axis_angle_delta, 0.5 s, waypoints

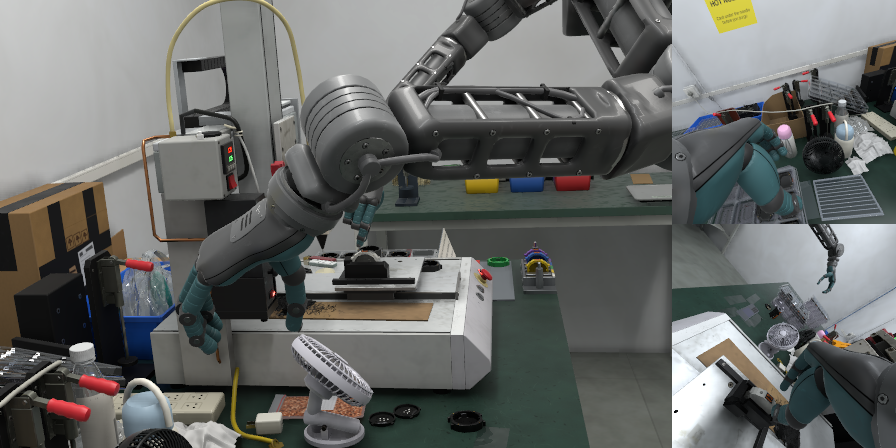R 480 -32 239, 22 15 -96, -32 95 7, 12, tips 15 28 124, 16 66 125, 6 43 74, -10 40 66. L 230 690 367, 16 -29 -94, -88 -48 0, 60, tips 15 -9 125, 21 -84 125, 5 -84 125, -13 -85 122. Base. Camera -187 1267 629, 47 -85 -24, -88 -47 -7

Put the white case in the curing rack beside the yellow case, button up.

right position: 0.4 0.2 -2.3; thumb: 0.0 0.0 0.0; index: 0.0 0.0 0.0; middle: 0.0 0.0 0.0; ring: 0.0 0.0 0.0
left position: 0.0 0.0 0.0; gripper: 6.0; thumb: 0.0 0.0 0.0; index: 0.0 0.0 0.0; middle: 0.0 0.0 0.0; ring: 0.0 0.0 0.0
base: 0.0 0.0 0.0
